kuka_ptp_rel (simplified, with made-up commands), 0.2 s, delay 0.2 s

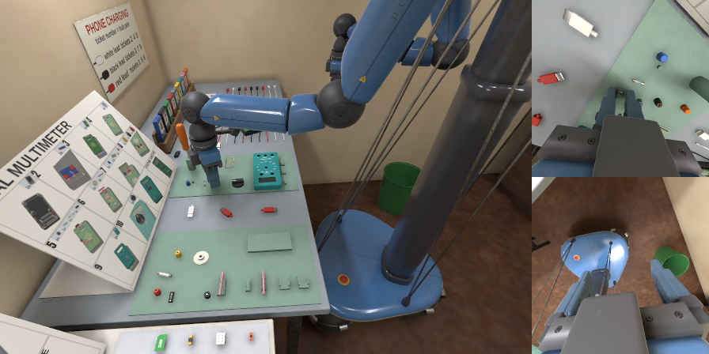R joints 10 -26 131 0 -105 -10, 266 -250 98, 0 0 -100, 0 -100 0, 94. L joints 10 14 79 0 -92 37, 513 291 25, 0 0 -100, 73 -69 0, 18. Torso joints 756. Base. Camera 153 751 509, 30 -70 -65, -93 -36 -4

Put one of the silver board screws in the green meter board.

L: PTP_REL {A1 -0.01, A2 0.06, A3 0.71, A4 0.00, A5 -0.78, A6 0.01}
